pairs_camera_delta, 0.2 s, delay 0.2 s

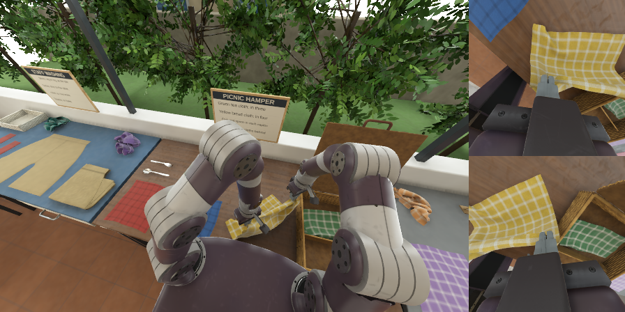R 283 195 749, 0 67 75, 91 -31 28, 3. L 51 281 674, 0 66 75, 90 -32 29, 2. Base. Head 15 48. Camera 883, 0 -67 -74

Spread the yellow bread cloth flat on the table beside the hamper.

R: position x=+2 y=+6 z=+0 rotation rx=+0.0 ry=+0.1 rz=+0.0 grip=+3 | L: position x=+3 y=+7 z=+1 rotation rx=+0.0 ry=+0.6 rz=+0.0 grip=-2
